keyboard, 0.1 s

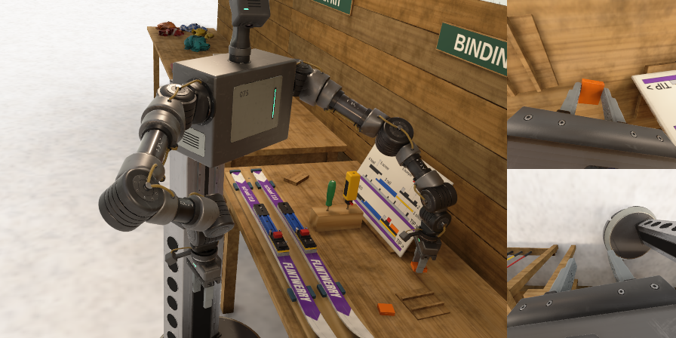R -69 883 1025, 0 100 0, -50 0 86, 58. L 629 965 1338, 1 99 14, 3 -14 99, 38. Base. Camera 1836, 3 44 90, 100 -8 0

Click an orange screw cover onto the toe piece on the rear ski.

L> a18 r6 s1 e5 x10
